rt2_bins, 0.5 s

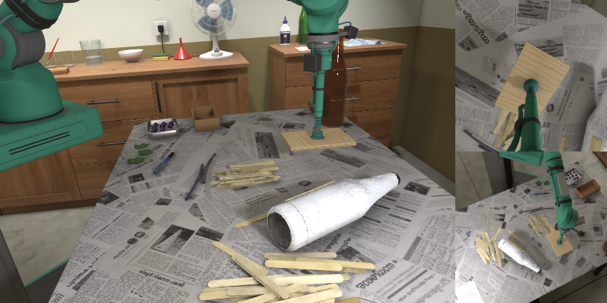R 453 -593 817, 0 0 -100, -13 -99 0, 0. Camera -242 -913 1122, 69 60 -41, 64 -77 -6

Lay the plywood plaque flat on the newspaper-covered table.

0 51 158 129 128 128 121 255
